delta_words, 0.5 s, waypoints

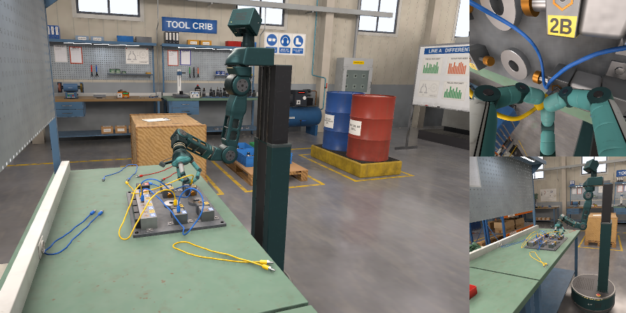R -183 497 1498, 37 86 -36, 21 30 93, 5, tips 0 -14 137, 3 2 130, -13 7 137. Base. Camera 1414, 1 24 97, 100 -2 0

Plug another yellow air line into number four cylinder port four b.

R left 9 down 1 away 7 tipaway 3 tipleft 4 close 5t500507495i499498499m513495490 B500500500
